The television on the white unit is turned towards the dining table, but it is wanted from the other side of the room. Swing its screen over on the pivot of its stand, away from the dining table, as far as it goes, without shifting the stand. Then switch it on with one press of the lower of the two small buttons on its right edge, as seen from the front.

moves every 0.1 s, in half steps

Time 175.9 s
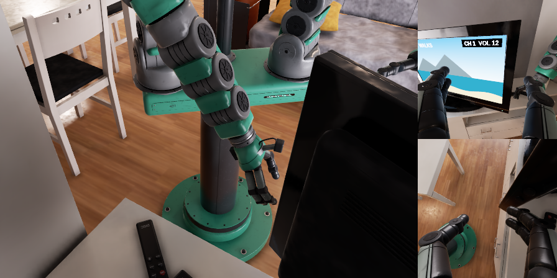C542 R540658388550585482467500406066t500458645i512542647m488541646e472546408 L602590393439507421422510562126t500575645i512426647m488426647e646538490

hold
hold
R491490508
R482478515
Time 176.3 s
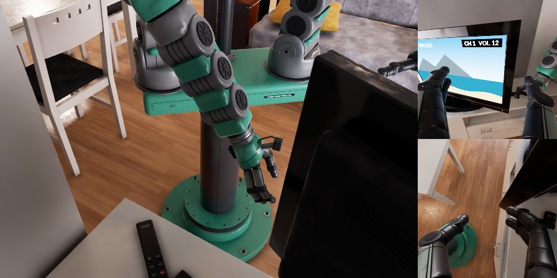C542 R539657389550585482467500406066t500458645i512541647m488541646e472545409 L602590393439507421422510562126t500575645i512426647m488426647e646538490

R473458519
R469442519
R460428519
R458424518
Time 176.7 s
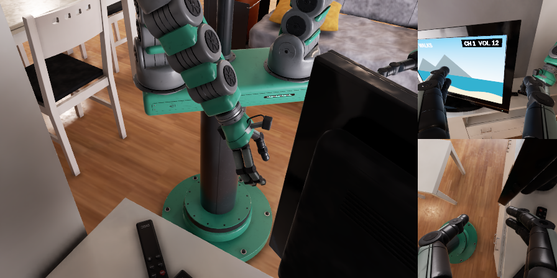C542 R532644392550585481466499406066t500458645i512541647m488541646e467534419 L602590393438507422422510562126t500575645i512426647m488426647e646538490

R463426511
R470438509
R477452507
R484466505
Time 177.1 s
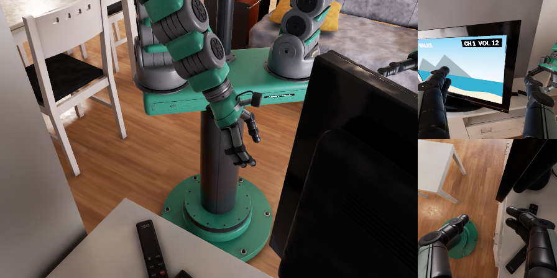C542 R526633394550585481466499406066t500458645i512541647m488541646e465522431 L602590393438507421422510562126t500575645i512426647m488426647e646538490

R491482503
hold
hold
hold
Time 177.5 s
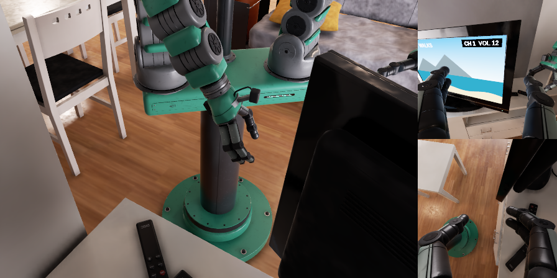C542 R525631394550585482467500406066t500458645i512541647m488541646e464521433 L602590393439507421422510562126t500575645i512426647m488426647e646538490

hold
hold
hold
hold
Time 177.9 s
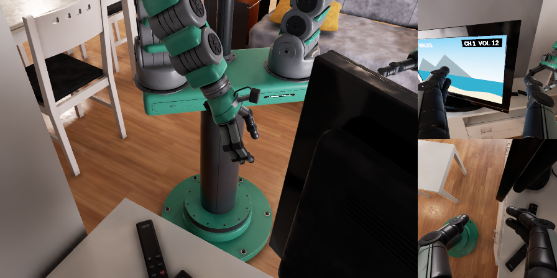C542 R525631394550585482467500406066t500458645i512541647m488541646e464521433 L602590393439507421422510562126t500575645i512426647m488426647e646538490

hold
